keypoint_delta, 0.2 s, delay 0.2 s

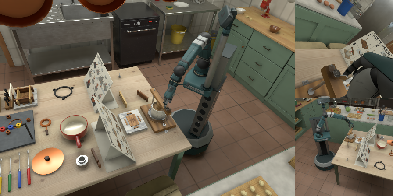R 223 986 1018, -1 100 0, -57 0 -82, 35, tips 15 14 125, 15 84 125, 7 43 74. Base. Camera 1201, 6 68 73, 100 -8 0

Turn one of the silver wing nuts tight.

R505498513493499489508499510t500499500i500488500m500500500 B500500500
